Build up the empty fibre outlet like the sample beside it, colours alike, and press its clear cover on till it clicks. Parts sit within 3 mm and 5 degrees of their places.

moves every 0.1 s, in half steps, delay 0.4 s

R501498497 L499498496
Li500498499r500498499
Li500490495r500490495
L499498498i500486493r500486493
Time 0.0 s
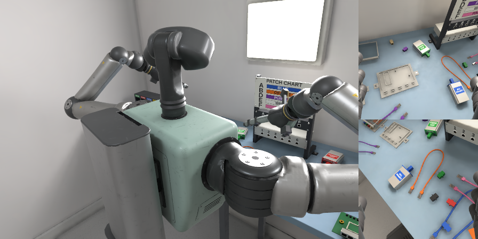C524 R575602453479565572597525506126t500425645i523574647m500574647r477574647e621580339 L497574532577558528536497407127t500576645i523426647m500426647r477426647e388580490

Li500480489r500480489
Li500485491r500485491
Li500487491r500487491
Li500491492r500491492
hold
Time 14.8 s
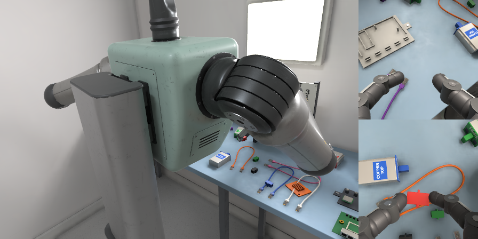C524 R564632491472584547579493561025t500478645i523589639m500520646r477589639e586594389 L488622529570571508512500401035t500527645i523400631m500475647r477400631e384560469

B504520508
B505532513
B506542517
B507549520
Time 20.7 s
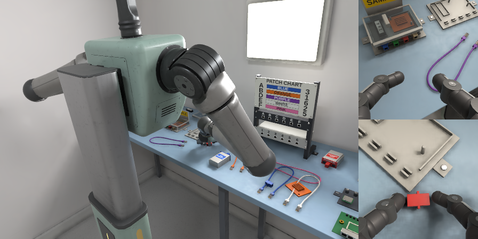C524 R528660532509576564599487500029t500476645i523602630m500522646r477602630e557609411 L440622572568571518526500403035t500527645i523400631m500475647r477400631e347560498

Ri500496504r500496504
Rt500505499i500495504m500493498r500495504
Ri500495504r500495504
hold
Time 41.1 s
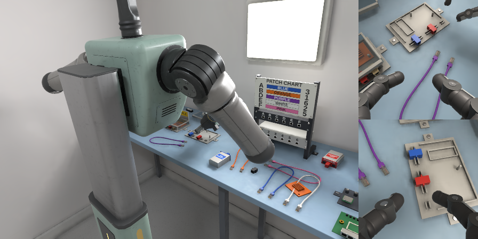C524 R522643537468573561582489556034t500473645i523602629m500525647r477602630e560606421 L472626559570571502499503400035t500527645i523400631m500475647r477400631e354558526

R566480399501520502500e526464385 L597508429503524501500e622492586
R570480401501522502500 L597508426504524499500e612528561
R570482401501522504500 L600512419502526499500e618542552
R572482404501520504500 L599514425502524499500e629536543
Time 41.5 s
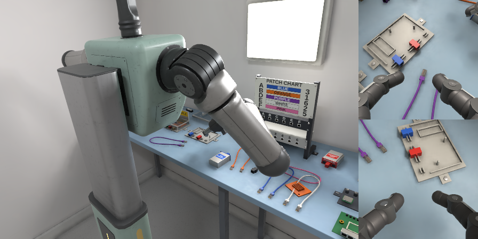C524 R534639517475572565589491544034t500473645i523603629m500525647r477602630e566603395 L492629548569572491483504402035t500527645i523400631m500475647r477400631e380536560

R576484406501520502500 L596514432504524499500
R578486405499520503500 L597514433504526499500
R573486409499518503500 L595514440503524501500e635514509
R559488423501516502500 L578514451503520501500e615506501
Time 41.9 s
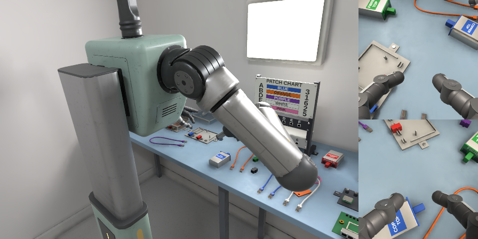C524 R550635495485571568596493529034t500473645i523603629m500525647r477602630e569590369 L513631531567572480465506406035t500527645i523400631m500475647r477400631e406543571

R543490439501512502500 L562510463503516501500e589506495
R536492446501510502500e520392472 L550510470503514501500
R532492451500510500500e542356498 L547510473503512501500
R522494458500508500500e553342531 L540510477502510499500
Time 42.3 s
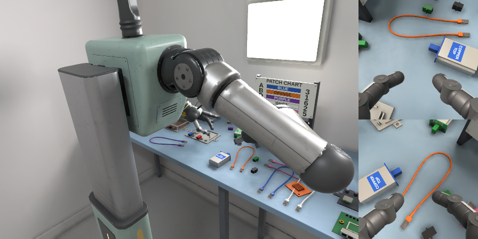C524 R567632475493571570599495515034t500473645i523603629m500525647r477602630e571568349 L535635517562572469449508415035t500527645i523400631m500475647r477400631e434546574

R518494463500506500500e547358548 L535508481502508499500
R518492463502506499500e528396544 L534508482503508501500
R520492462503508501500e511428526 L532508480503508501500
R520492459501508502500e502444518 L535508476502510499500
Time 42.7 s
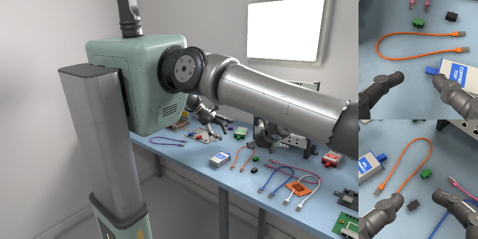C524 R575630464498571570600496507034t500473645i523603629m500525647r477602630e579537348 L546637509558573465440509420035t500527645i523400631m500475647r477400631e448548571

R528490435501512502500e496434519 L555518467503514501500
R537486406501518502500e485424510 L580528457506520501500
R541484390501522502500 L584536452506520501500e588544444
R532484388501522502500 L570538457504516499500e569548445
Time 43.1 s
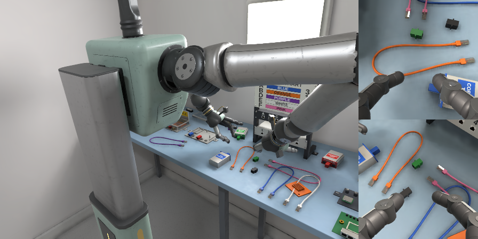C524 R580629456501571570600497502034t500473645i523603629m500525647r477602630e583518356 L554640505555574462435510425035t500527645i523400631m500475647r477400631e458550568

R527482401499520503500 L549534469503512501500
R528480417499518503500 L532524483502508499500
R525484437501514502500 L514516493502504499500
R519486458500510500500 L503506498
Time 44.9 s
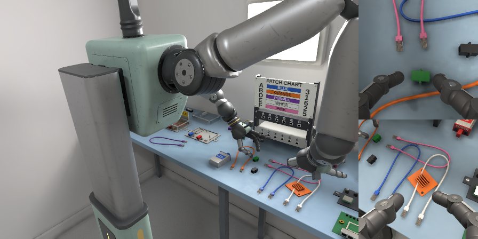C524 R596622417518571568597500474034t500473645i523603629m500525647r477602630e576496358 L577652492547576455422512439035t500527645i523400631m500475647r477400631e482559552

L503524491
L500528493
L498524497
R496498501 L498518501
hold
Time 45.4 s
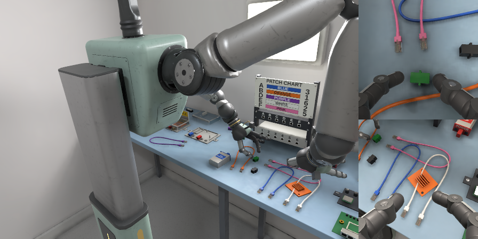C524 R596622417518571568597500474034t500473645i523603629m500525647r477602630e576496358 L578654490546576455421512440035t500527645i523400631m500475647r477400631e483562550

Lt500499500i500498498m500502500r500498498
Lt500496500m500505500
Lm500505500
L497508502m500505500
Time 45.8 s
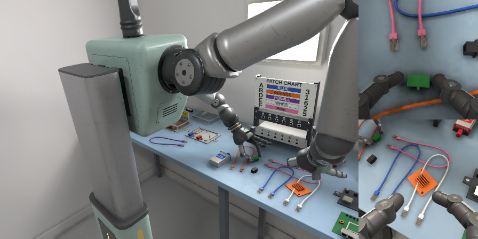C524 R596622417518571568597500474034t500473645i523603629m500525647r477602630e576496358 L578658490546576454421512440034t500526645i523400631m500475647r477400631e484564549

Lt500496501m500505500
L498508504m500505500
Lt500499500m500504499
Lt500497499i500501500m500506498r500501500
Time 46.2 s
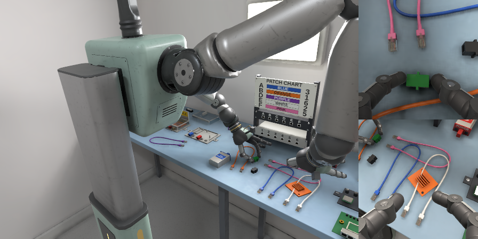C524 R596622417518571568597500474034t500473645i523603629m500525647r477602630e576496358 L578658489546576454421511440028t500524644i523400632m500479647r477400632e484564549

Lt500495499i500502502m500508498r500502502
Li500503502m500507498r500503502
Li500501501m500506498r500501501
hold
Li500499499r500499499
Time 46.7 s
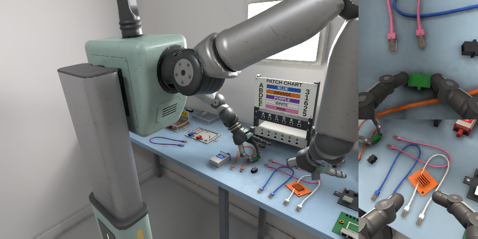C524 R596622417518571568597500474034t500473645i523603629m500525647r477602630e576496358 L578658489546576454421511440025t500524645i523402633m500481647r477402633e484564549

L498506504
L498488504e505484504
L493466505t500495499i500502501r500502501
L480438499501504497500i500503502m500505499r500503502
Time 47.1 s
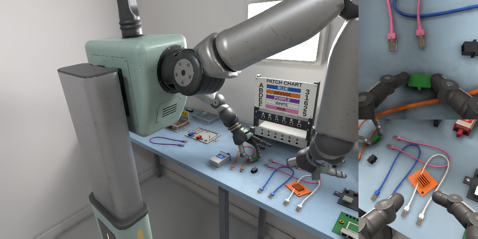C524 R596622417518571568597500474034t500473645i523603629m500525647r477602630e576496358 L578658489546576454421511440025t500524645i523405636m500482647r477405636e484564549

L462424502i500503502r500503502
L451426502500506500500i500503502r500503502
L448440502500508500500m500506498e469456533
L460454501500506500500
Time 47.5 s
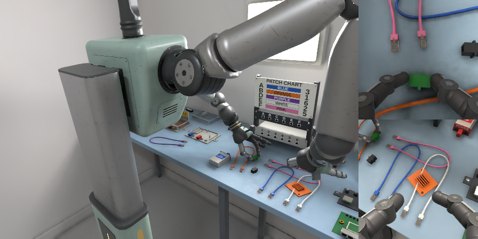C524 R596622417518571568597500474034t500473645i523603629m500525647r477602630e576496358 L577654490546576454421512440025t500523645i523406636m500481647r477406636e482559552

L474468501498504501500
L487482502
hold
L497498499
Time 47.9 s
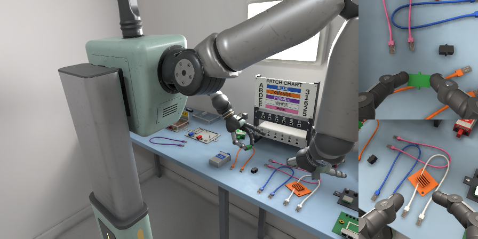C524 R596622417518571568597500474034t500473645i523603629m500525647r477602630e576496358 L567639491545576453418513444025t500523645i523409638m500481647r477409638e475550560

hold
hold
hold
B501503503
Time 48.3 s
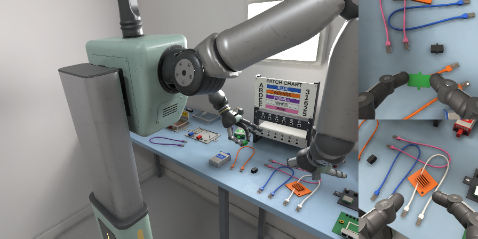C524 R596622417518571568597500474034t500473645i523603629m500525647r477602630e576496358 L565636491543576452418512445025t500523645i523410638m500481647r477410638e473549561

B505513510
B511526520
B516538530
B519547537
B521553542
B522555543
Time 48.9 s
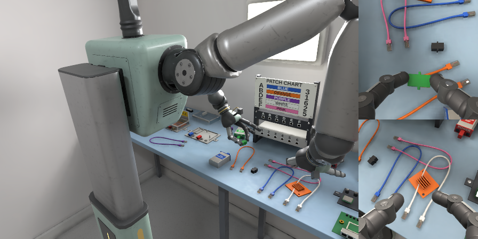C524 R595623422516570569597501476034t500473645i523603629m500525647r477602630e576496368 L563636495544576453419512443025t500523645i523410639m500481647r477410639e467549567

B521553543
B518547537
B515538531
B511526522
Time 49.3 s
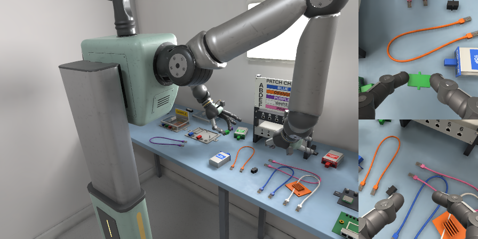C524 R585622461508571570599500488034t500473645i523603629m500525647r477602630e573496405 L545636530550576458426512434025t500523645i523410639m500481647r477410639e440549589

B506513512
hold
hold
hold
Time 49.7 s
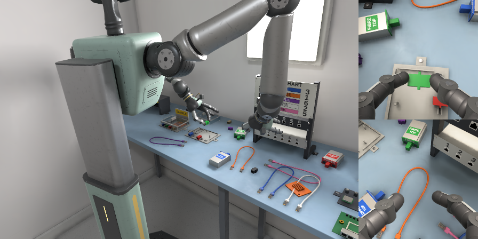C524 R573622493501571570600500498034t500473645i523603629m500525647r477602630e568496433 L525636557554576463433512426025t500523645i523410639m500481647r477410639e418549604

hold
hold
hold
hold
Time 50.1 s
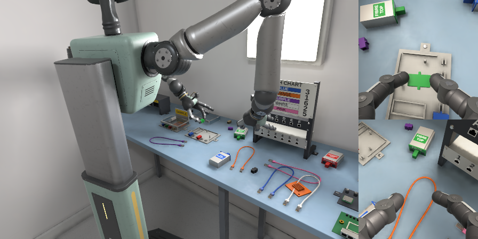C524 R572622495500571571600500499034t500473645i523603629m500525647r477602630e567496434 L524636559554576464434512426025t500523645i523410639m500481647r477410639e417549604

hold
hold
L496500498
L483510497500502500500
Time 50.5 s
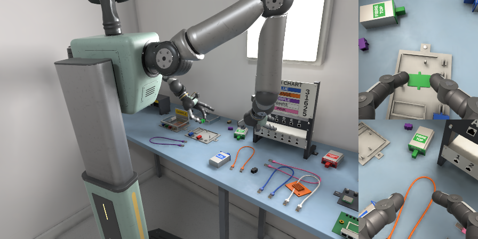C524 R572622496500571571600500500034t500473645i523603629m500525647r477602630e567496434 L523636560554576464434512426025t500523645i523410639m500481647r477410639e417549604

L468522495500504500500
L456532492500506500500
L448542487500506500500
L455550487500506500500
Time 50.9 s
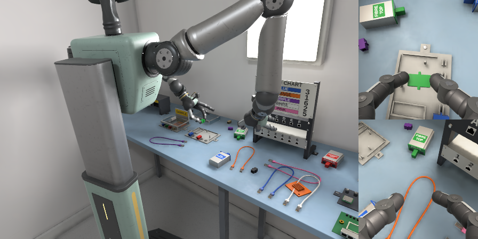C524 R572622495500571571600500499034t500473645i523603629m500525647r477602630e567496434 L523637559554576464434512426025t500523645i523410639m500481647r477410639e416549604

L465554492e489528495
L481546496e498524494
L487536499e501520494
L494516499502502499500e503508498
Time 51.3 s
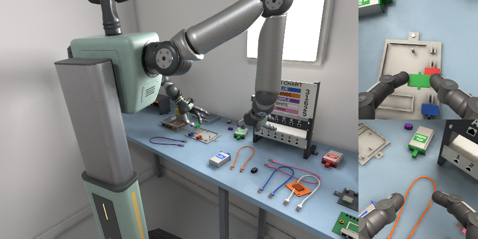C524 R572622496500571571600500500034t500473645i523603629m500525647r477602630e567496434 L514645558552576462431512429025t500523645i523410639m500481647r477410639e411555605

hold
hold
hold
L505494497498500501500
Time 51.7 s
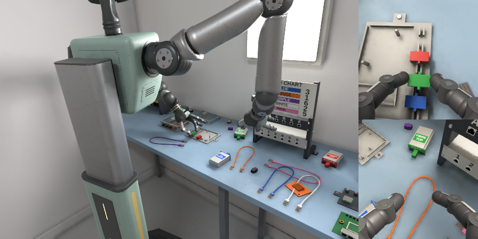C524 R572622496500571571600500500034t500473645i523603629m500525647r477602630e567496434 L510654557552576461430512429025t500523645i523410639m500481647r477410639e410558604

L511490498
L508492497498500501500
hold
hold
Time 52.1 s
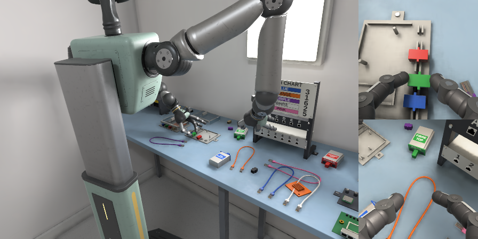C524 R572622496500571571600500500034t500473645i523603629m500525647r477602630e567496434 L510654557552576461430512430025t500523645i523410639m500481647r477410639e410558604

hold
L497500499
L497504499503498501500
L497506499
L497508499500500500500
L497510499
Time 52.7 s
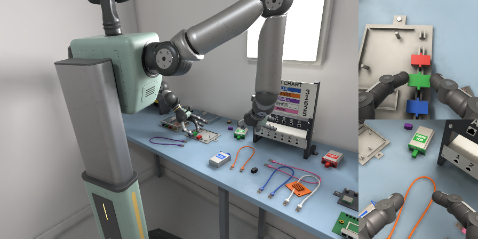C524 R572622496500571571600500500034t500473645i523603629m500525647r477602630e567496434 L512653556551576460430511430025t500523645i523410639m500481647r477410639e412558603

L497510499
L497506499
hold
hold
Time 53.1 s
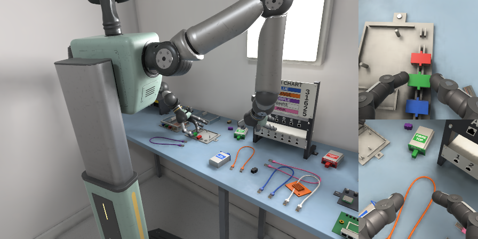C524 R572622496500571571600500500034t500473645i523603629m500525647r477602630e567496434 L512655556551577461430511429025t500523645i523410639m500481647r477410639e412559603

Lt500497499m500504499
Lt500499500m500501500
Lt500501500m500499500
hold
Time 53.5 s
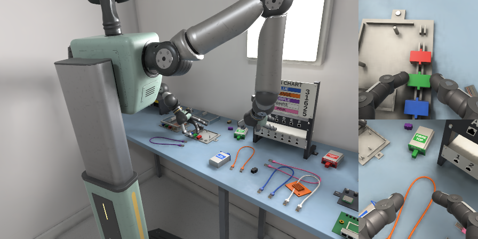C524 R572622496500571571600500500034t500473645i523603629m500525647r477602630e567496434 L512656556551577461430511429025t500523645i523410639m500481647r477410639e413560603

Lt500501500m500499500
Lt500502500
Lt500503500m500497500
Lt500504500m500496500
Lt500502500i500495497m500495500r500495497
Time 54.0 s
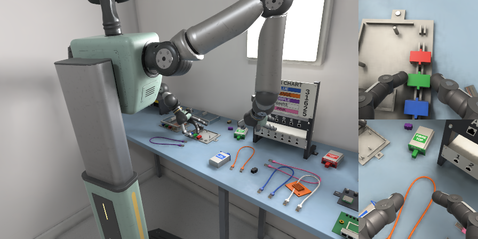C524 R572622496500571571600500500034t500473645i523603629m500525647r477602630e567496434 L512656556551577461430511429027t500524645i523410639m500479647r477410639e413560603

Li500492494m500497499r500492494
Li500491493m500499499r500491493
hold
L497494499t500499500i500493493r500493493
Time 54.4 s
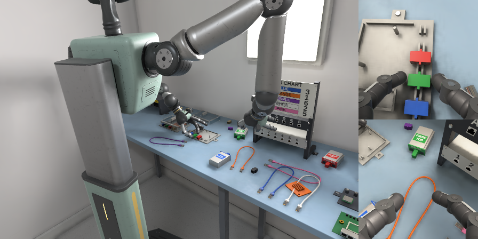C524 R572622496500571571600500500034t500473645i523603629m500525647r477602630e567496434 L512656556551577461430511429032t500526645i523410639m500477647r477410639e413560603

L497474499i500493494r500493494
L498450501t500501500m500498500e492468510
L498424508499496498500t500505500i500496496m500495500r500496496e486454515
L498408518498492497500t500508500m500492500e471446518
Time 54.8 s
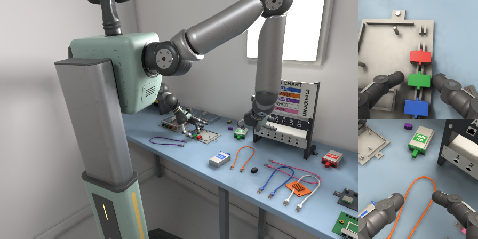C524 R572622496500571571600500500034t500473645i523603629m500525647r477602630e567496434 L512656556551577461430511429035t500527645i523403634m500475647r477403634e412560603

L496404539496482498500t500511500m500489500e458450517
L493408561495474496500t500512500m500488500e447454515
L490424577496468498500t500511500m500490500
L491442586496462498500
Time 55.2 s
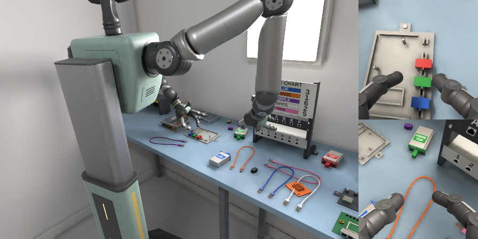C524 R572622496500571571600500500034t500473645i523603629m500525647r477602630e567496434 L512644558552576462432511428040t500529645i523398630m500472647r477398630e410554605

L491458593499458498500
L491470596500458500500e467488501
L491478596500458500500m500499500
L491488596498458501500e474516498
